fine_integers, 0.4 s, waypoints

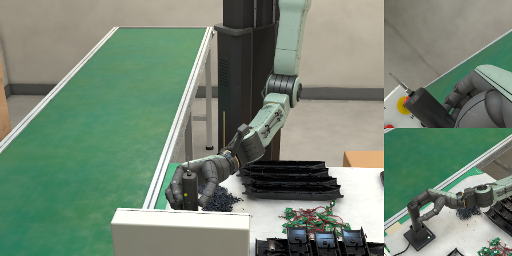R 372 -666 162, 68 -70 -20, -72 -70 0, 29, tips 22 30 149, 28 79 150, 5 79 149, -16 75 145. Camera 1210 -1303 824, -72 56 -42, 62 78 -3
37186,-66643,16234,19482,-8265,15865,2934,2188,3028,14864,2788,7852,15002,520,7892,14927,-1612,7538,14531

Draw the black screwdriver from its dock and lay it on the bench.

37208,-66620,14891,19540,-8319,15820,1445,1793,3936,14665,2742,7326,14884,521,7720,14867,-1596,7388,14554
